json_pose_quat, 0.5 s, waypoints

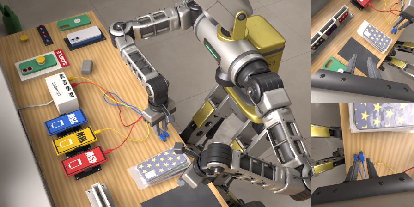R 318 39 797, -2 5 -100, 95 31 -1, 25. L 364 332 924, 23 -41 -88, -87 -50 0, 32. Base. Camera 676 941 1965, -24 -64 -73, -92 38 -3
{"right": {"position": [0.318, 0.039, 0.797], "rotation": [0.025, -0.589, -0.808, -0.013], "gripper": 0.025}, "left": {"position": [0.364, 0.332, 0.924], "rotation": [0.124, 0.839, -0.486, 0.210], "gripper": 0.032}, "base": [0.000, 0.000, 0.000]}

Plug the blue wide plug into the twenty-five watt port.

{"right": {"position": [0.317, 0.040, 0.771], "rotation": [0.023, -0.589, -0.807, -0.019]}}
